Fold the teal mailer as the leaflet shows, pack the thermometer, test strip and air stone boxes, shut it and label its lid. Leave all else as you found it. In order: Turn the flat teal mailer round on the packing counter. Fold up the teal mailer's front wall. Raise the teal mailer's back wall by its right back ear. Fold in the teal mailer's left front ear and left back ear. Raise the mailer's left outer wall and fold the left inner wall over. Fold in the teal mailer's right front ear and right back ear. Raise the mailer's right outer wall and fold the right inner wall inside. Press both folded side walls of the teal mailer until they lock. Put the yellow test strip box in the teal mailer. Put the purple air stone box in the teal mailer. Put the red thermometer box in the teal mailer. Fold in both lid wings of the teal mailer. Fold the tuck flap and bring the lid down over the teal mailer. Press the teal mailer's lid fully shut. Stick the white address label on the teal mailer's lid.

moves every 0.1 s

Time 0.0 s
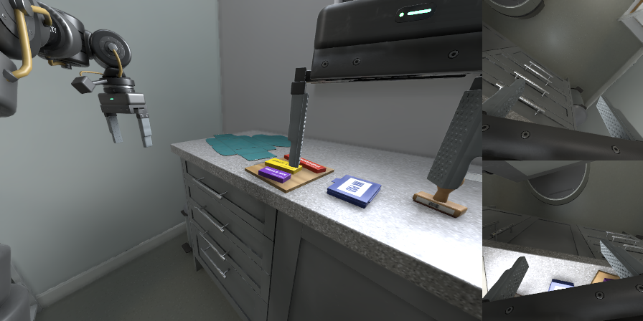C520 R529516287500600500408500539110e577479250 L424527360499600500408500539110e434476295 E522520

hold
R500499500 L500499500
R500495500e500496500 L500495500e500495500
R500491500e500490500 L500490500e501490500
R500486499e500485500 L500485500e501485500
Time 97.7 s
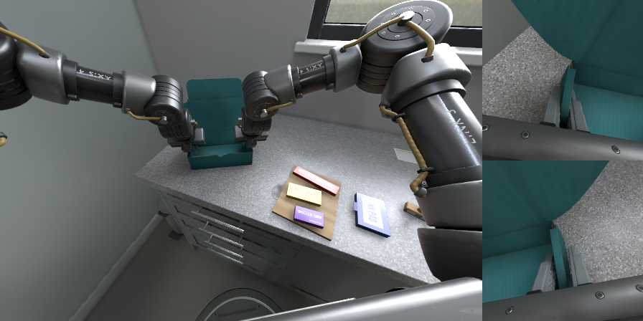C544 R506600380493581558599500512017e563514331 L453601374492582557599501511009e413512309 E492544

hold
R501502502501500500497
hold
R500503502501500500497
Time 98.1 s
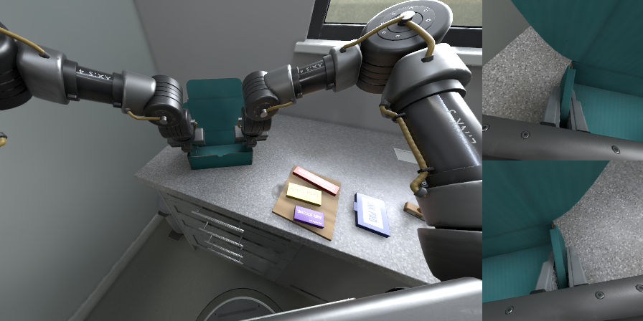C544 R506600381493581558599500512011e563514331 L453601374492582557599501511009e413512309 E492544

hold
R500503501500500500497
hold
hold
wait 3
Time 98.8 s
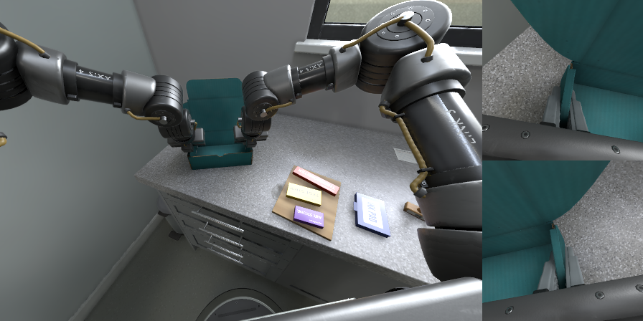C544 R506600380493581558599500512009e563514331 L453601374492582557599501511009e413512309 E492544

L498503501502499506507
L497502500501499511500
L496503500500499516500
R500502502501500501500 L495505501500499520507
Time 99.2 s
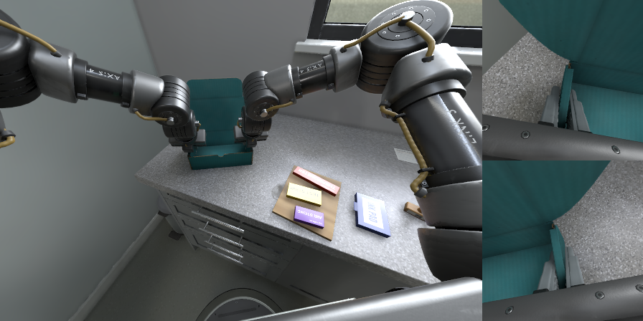C544 R506600380493581558599500512009e563514331 L453601374486581557599511510013e417511310 E492544

L495509501500498518507
L494513501500497515507
L493517501501497511507
L493521501501497508507
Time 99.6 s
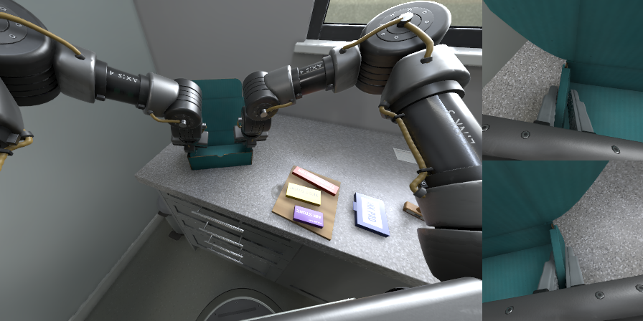C544 R505601381492581558599500512009e563515332 L452601374478580556597521509018e424511311 E492544

L493522501501497506507
hold
L493522501501497505507
hold
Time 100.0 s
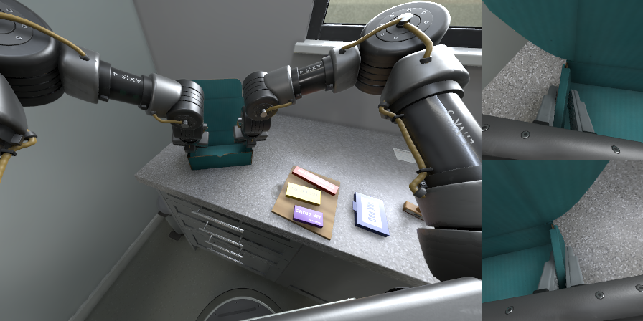C544 R505600381492581558599500512009e563515332 L452601374476580556597522510019e425511312 E492544

hold
hold
L497514501502498499510
L500507502503498493511
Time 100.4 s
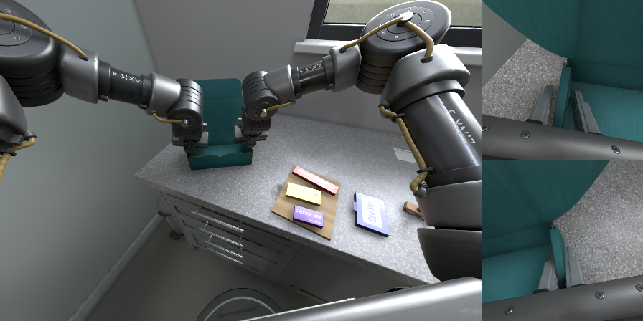C544 R505600381493581558599500512009e562515331 L452601374478582554597520510030e424511311 E492544

L501499503506498487500
L501495503507499486500e472498494
L500496503505500490500
L500498502
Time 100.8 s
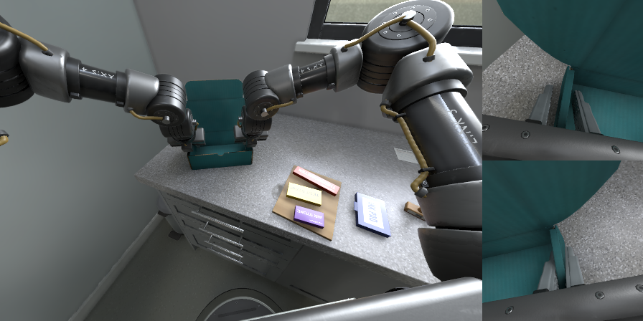C544 R506600380493581558599500512009e563514331 L453600374490581557599504512030e415510309 E492544

hold
hold
hold
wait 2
L501500499
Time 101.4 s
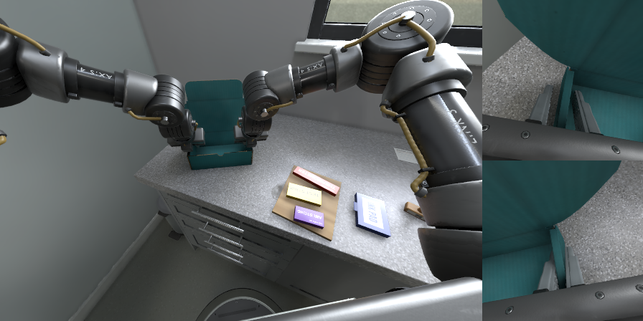C544 R506600380493581558599500512009e563514331 L453600374490581558599503512030e415510309 E492544

hold
hold
hold
R500500502501500500521
R499497501
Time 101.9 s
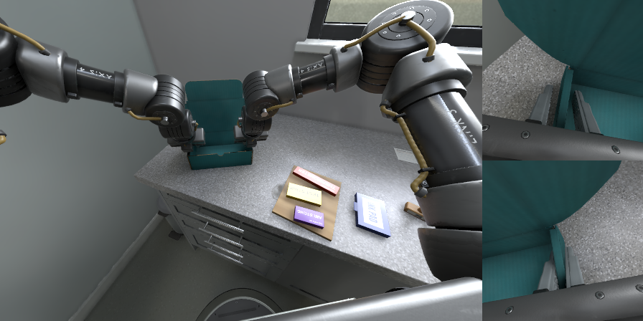C544 R506600380493581558599500513015e563514331 L453599374490581558599503512030e415510308 E492544

R499497501
hold
hold
hold
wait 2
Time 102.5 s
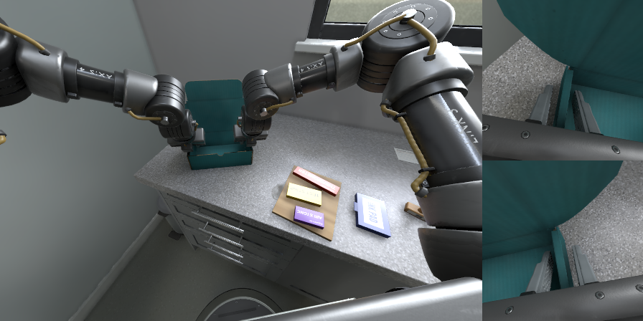C544 R505599380493581558599500512030e563514330 L453600374490581558599503512030e415510308 E492544

hold
hold
R501499499
hold
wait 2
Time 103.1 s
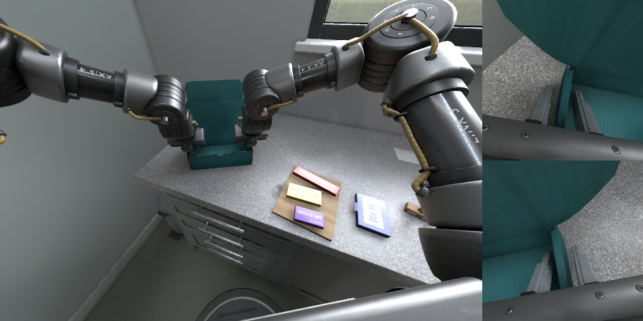C544 R505599380493581558599500512030e563514330 L453600374490581558599503512030e415510308 E492544

R501501500501500493497
R502503500502499486500
R501504500502499483500e460495494
R502505500502500483497
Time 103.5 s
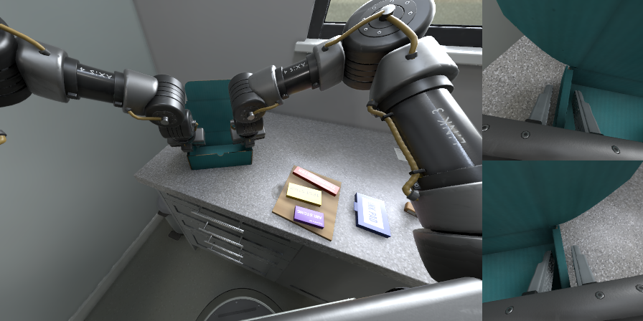C544 R506600380506580559598483514024e554512329 L453599374490581558599503512030e415510308 E492544

R503510500502501488500
R503513500502501494497
R503517501
R504519501502500499497
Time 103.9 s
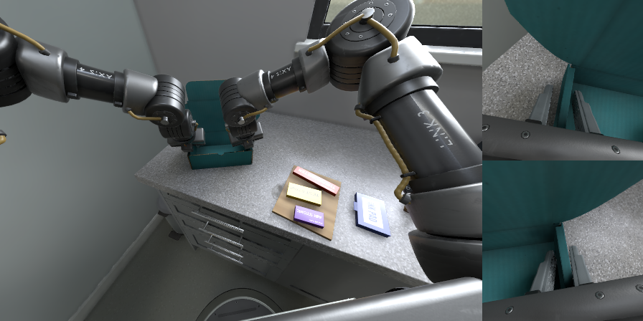C544 R507601381512579560596475513022e548513329 L453599374490581558599503512030e415510309 E492544

R504519501
hold
R504519501502500499500
R504518502502500500504
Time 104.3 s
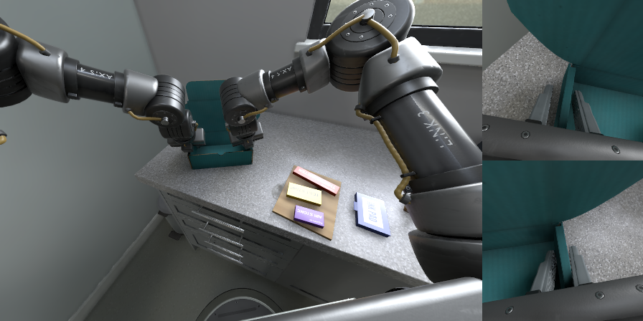C544 R507601381512580559596476513021e548513330 L453599374490580559599503512030e415510309 E492544

R501511501502500504500 L501501503
R498503501502500510509
R497497502502500515500
R497493502503500516500
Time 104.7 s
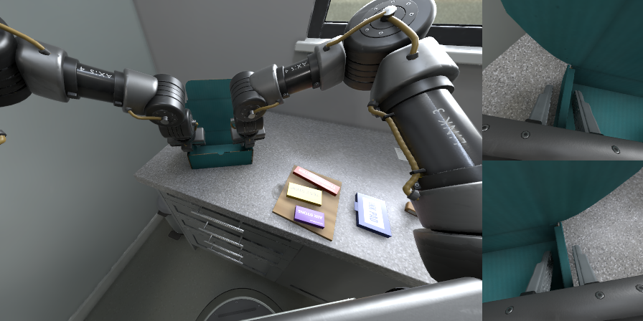C544 R506600380501582557599490513030e555513329 L453599374490581558599503512030e415510308 E492544

R498494501503500511500 L500499499
hold
R499499500
hold
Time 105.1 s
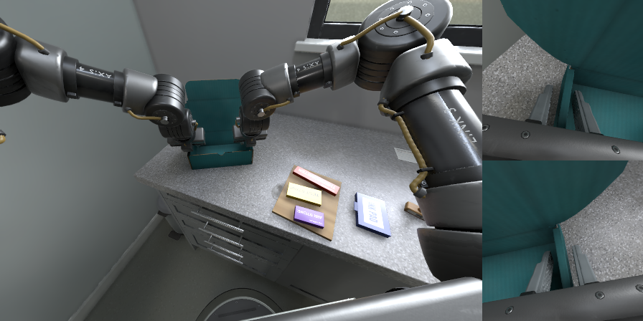C544 R506599380495581558599497513030e561513330 L453599374490581558599503512030e415510308 E492544

hold
hold
L500500500499499505497
L499501501498499510500
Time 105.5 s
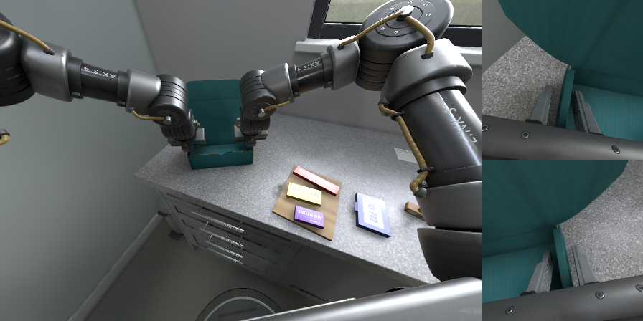C544 R506599380495581559599497513030e561513330 L453599374487581557599507513030e416510309 E492544

L498503501498499515500
L498505500498499516497
R500500500 L497509499499500512500
L496514500500500506497
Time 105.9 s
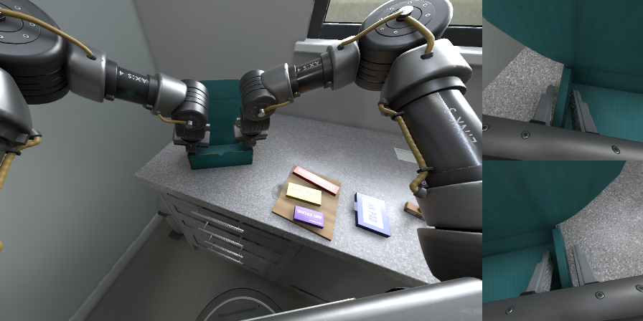C544 R506599380495581559599497513030e561513330 L452600374473579555596524512024e428510311 E492544

L496517500
L495520500501499501497
L495520500
hold
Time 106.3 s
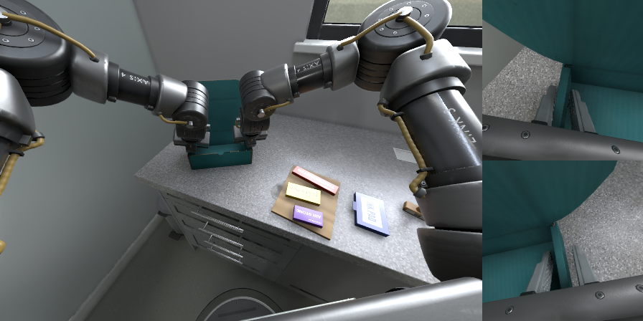C544 R505599380495581559599497513030e560513331 L452601375473579555596525513021e428511312 E492544

hold
L496518500502500501504
L498511501503500497500
L501503501504500491509
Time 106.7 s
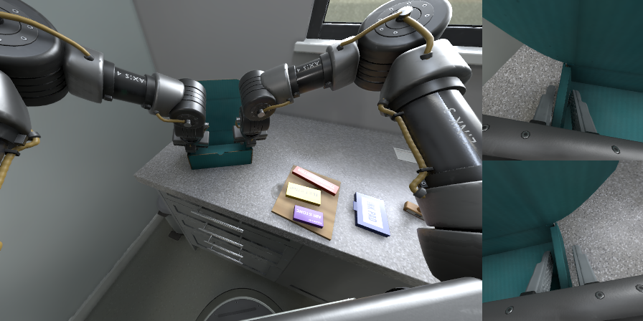C544 R505599380495581559599497513030e560513331 L452601374474580554597522513023e426511311 E492544

L502498502505501487500
L502493502506500486500
L501494501505500490500
hold
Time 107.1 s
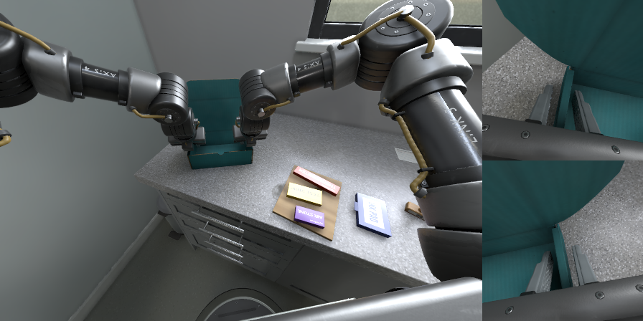C544 R506599380495581559599497513030e561513330 L453599374488581557599505514030e416511309 E492544

L502500501
R502501500 L502500501
hold
R500500500
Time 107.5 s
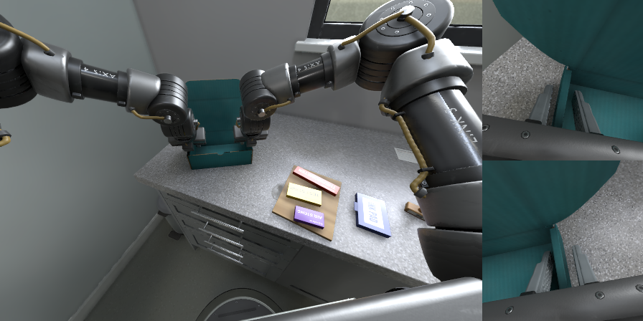C544 R506599380495581559599497513030e561513330 L453599374489581558599504514030e416511309 E492544

L499500499
R499500500 L499499499
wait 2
L500500499
hold
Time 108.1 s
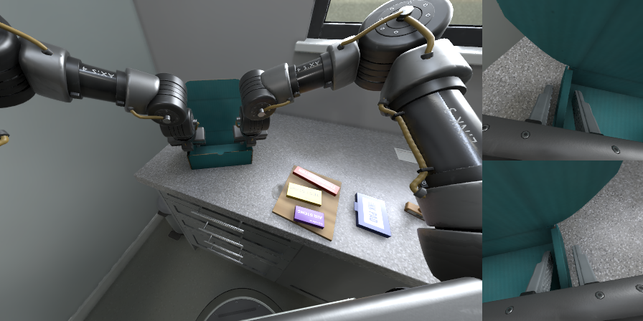C544 R506599380495581559599497513030e561513330 L453599374489581558599504514030e415511309 E492544

hold
R499489500498499500500 L500490500498501499500e498491495
R500477500495499500500 L500479500496501498500
R502462497491498500500 L499465500494501496500
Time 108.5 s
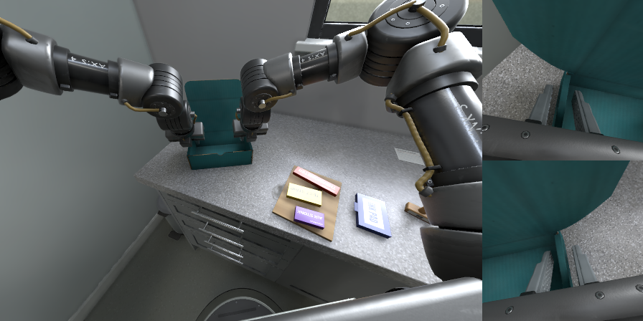C544 R506594380495583555599497514030e562510328 L453594374491583555599503512030e415508307 E492544

R506459489488494498509 L498459499493503496500
R516471472486486494500e523475484 L493460497493512498500
R529490455484478489517 L488467495494522499500
R536501446484473487500 L484473493496529500500
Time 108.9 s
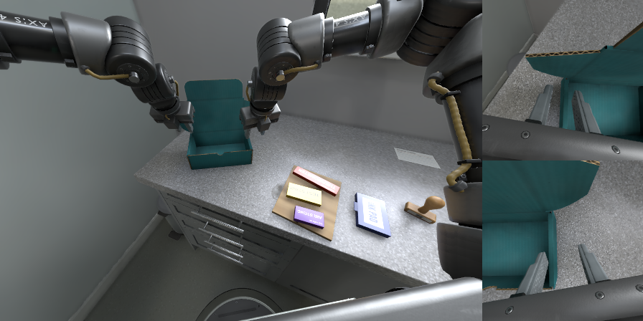C544 R514584368494593536593492536047e571501323 L450579373504588548600500492030e406501300 E492544

R537503444483471486507 L483476493497531500500e464492478
R537503444483471486500 L483477492497531500500
R539503443483471486508 L483477492496531500500
R540502443483472486500e516488486 L484478492496530500500
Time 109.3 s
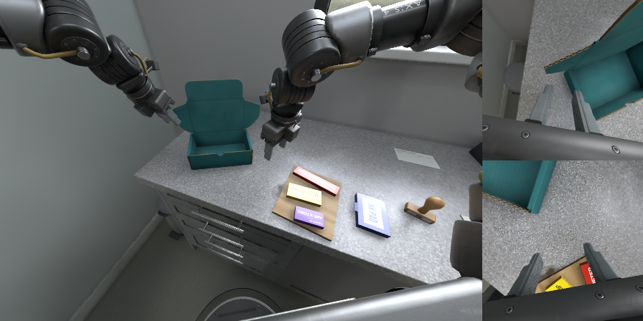C544 R529585345502599513569489571062e582497318 L443570369523590538587499451030e393498292 E492544

R539502444483472486506e510487486 L485480493497528501500
R538502448484473486500 L487484494498523501500
R534501453485476487503 L491488495498516500500
R528501463488481490500 L495494497499509500500
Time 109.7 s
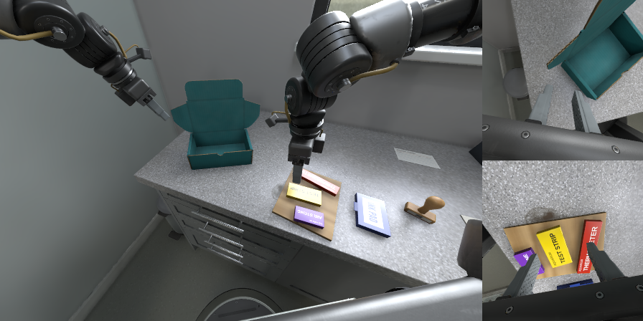C544 R543585325518598496539496592071e586492313 L438563367532591527570497428030e390497288 E492544

R520501474491486493500
R511501486495493496500 L500500500
hold
R501500499
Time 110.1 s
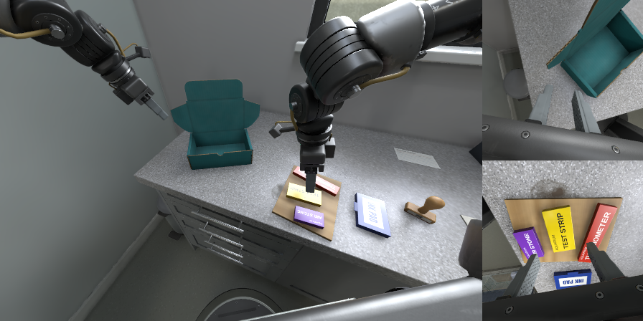C544 R546585320523597492530500595071e586492312 L438563367532591527568498427030e390496288 E492544

hold
hold
R500511499500501500497
R501523499500503500496
R501532499500504500500e495518516
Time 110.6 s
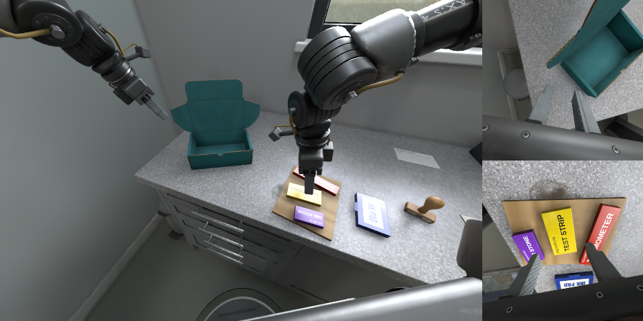C544 R547589320523597492532500595067e586494315 L438563367532591527568498427030e390496288 E492544

R501534499500504500500
R500531499
R500525499
R500514500
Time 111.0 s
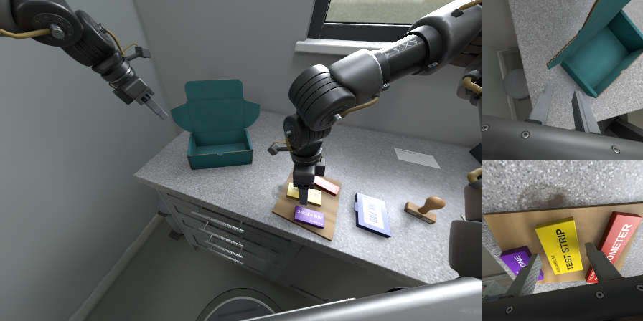C544 R547601320523597491535500594067e584502321 L438563367532591527568498427030e390496288 E492544

R500506499
hold
R500500500501500500497
R500499500
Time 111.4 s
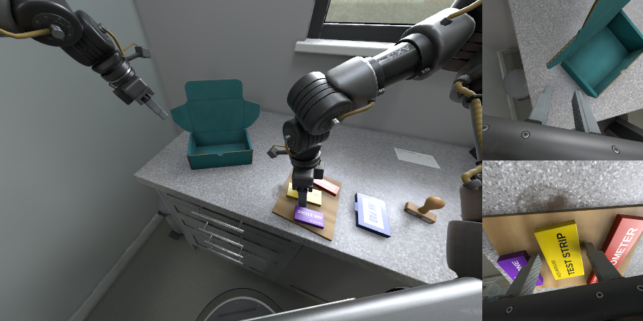C544 R547603320523597491535500594067e584503322 L438563367532591527568498427030e390496288 E492544

hold
hold
R500500500500500500497
hold
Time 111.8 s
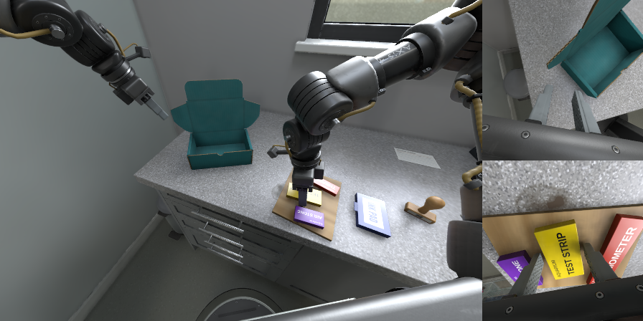C544 R547603320523597492535500594061e584503321 L438563367532591527568498427030e390496288 E492544

R500500500500500500497
hold
R500500500500500500497
hold
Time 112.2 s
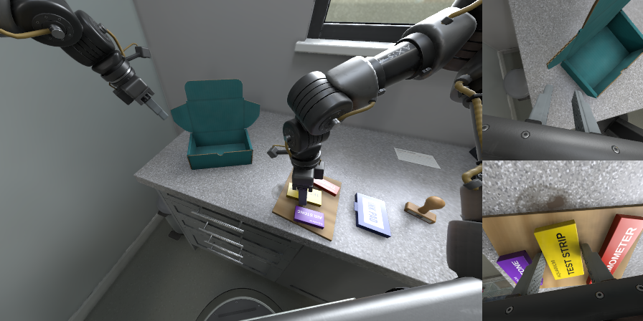C544 R547603320523597492535500594055e584503322 L438563367532591527568498427030e390496288 E492544

R500500500500500500497
hold
R500500500500500500497
hold
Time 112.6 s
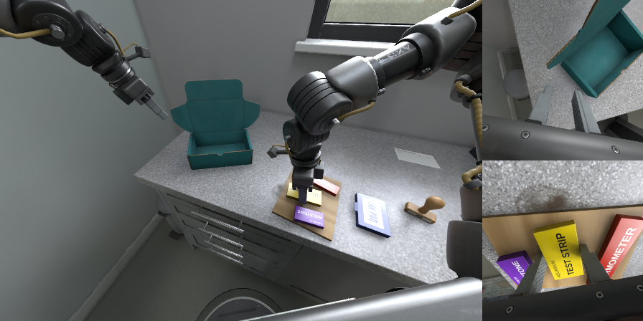C544 R547603320523597492535500594050e584503322 L438563367532591527568498427030e390496288 E492544

R500500500500500500497
hold
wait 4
R500489499
R500475500
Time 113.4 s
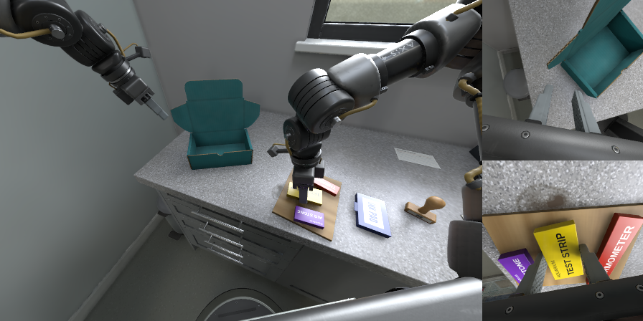C544 R547602320523597492535500594049e584502321 L438563367532591527568498427030e390496288 E492544

R497458501500503500500
R493450503500508500500e502470475
R484457509500519500500e493477482
R474470515500529500500e484489495
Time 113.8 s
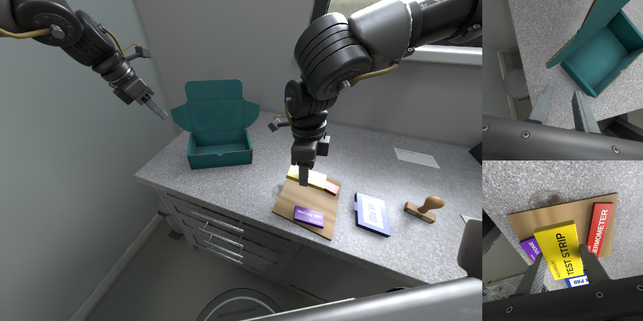C544 R542583322521597488551499586049e585492313 L438563367532591527568498427030e390496288 E492544

R469485519499535500500e479501507
R468494520499537500500e477502508
R468499519500537500500e478503507
R469500518501536500500e481507509
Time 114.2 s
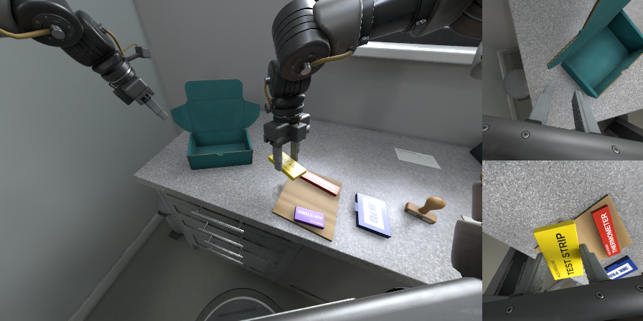C544 R530580330513597479586500550049e576492315 L438563367532591527568498427030e390496288 E492544

R468500518500536500500e484512512
R468501520500536500500
R468501521500536500500
R468501521501536500500
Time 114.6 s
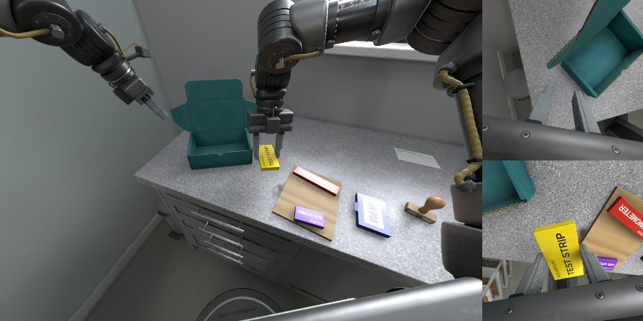C544 R517580338501597475600499502049e570497320 L438563367532591527568498427030e390496288 E492544

R467501520501537500500
R468501520501537500500
R468501521500537501500
R468501521500536501500
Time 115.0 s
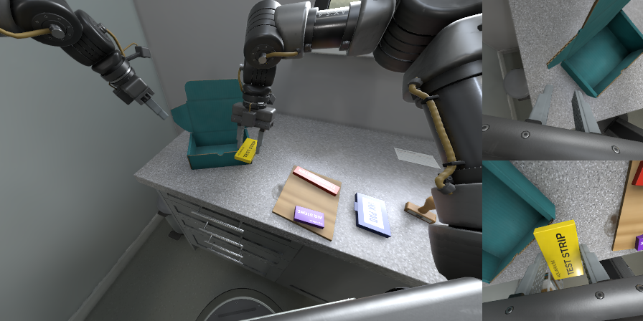C544 R504581346489597478588500453049e565504325 L438563367532591527568498427030e390496288 E492544

R468501521500536500500
R468500522501536500500e483510506
R468500522501536500500e482505502
R468501522501537500500e480505501
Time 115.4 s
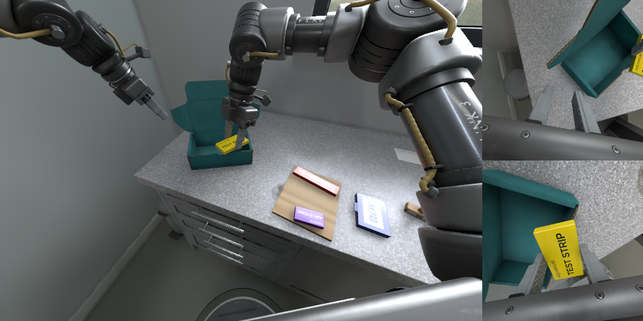C544 R491581355480597487555500416049e558508327 L438563367532591527568498427030e390496288 E492544

R469504522500537500500e478510503
R471510521500535501500
R479528516500526501500
R489545509500514500500
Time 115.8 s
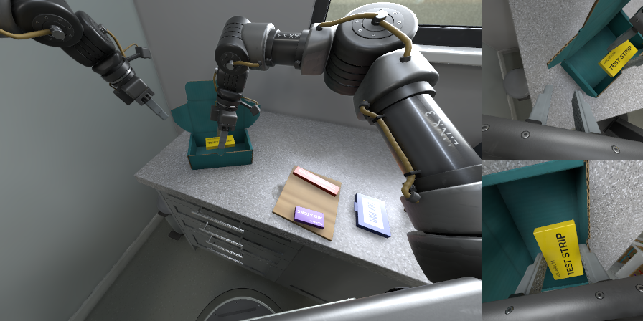C544 R482586362476597495518500402049e550515330 L438563367532591527568498427030e390497288 E492544

R496546504500505500500
R499537501
R500526500
R500518499501500500500
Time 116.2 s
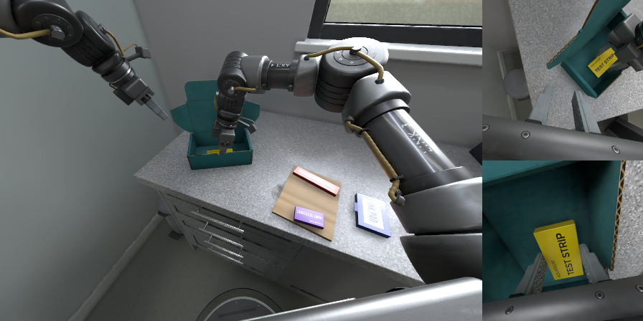C544 R480603363476597496514499401049e550525334 L438563367532591527568498427030e390496288 E492544

R501510499
hold
hold
R501501500500500500510
hold
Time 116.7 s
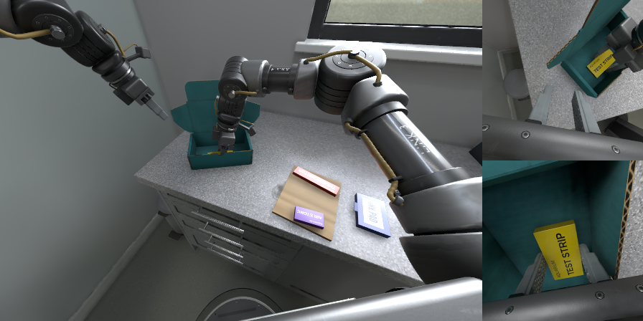C544 R480605363476597497514500401049e550527334 L438563367532591527568498427030e390497288 E492544

hold
hold
hold
hold
R500497500
